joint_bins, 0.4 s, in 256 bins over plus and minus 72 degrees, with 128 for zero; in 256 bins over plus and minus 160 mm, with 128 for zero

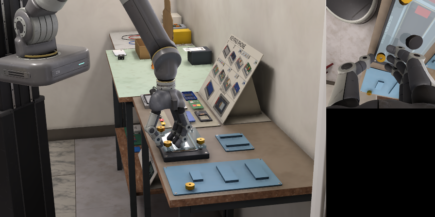R joints 13 43 24 118 149 -31 173, 522 65 861, 0 0 -100, 56 83 0, 33, tips 0 -28 176, 30 23 177, 0 28 179, -30 24 177. Torso joints 831. Camera 1349 -1352 1523, -48 81 -32, 86 50 -2

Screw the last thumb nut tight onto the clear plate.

128 128 128 128 128 128 128 61 128 128 128 128 128 129 128 127 128 128 128 129 128
